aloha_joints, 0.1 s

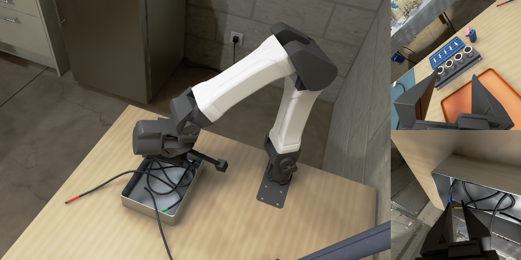R joints 36 2 124 43 124 16, 323 -211 849, 46 -35 -81, -17 87 -47, 24. L joints -43 -52 166 26 47 101, 290 314 904, 82 -17 -55, -50 -67 -55, 75. Camera 98 302 1545, 22 -65 -73, -92 -38 6
[-0.757, -0.913, 2.891, 0.445, 0.813, 1.765, 1.00, 0.637, 0.030, 2.162, 0.749, 2.163, 0.280, 0.32]

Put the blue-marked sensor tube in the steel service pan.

[-0.757, -0.913, 2.891, 0.445, 0.813, 1.765, 1.00, 0.705, -0.078, 2.117, 0.881, 2.160, 0.329, 0.32]
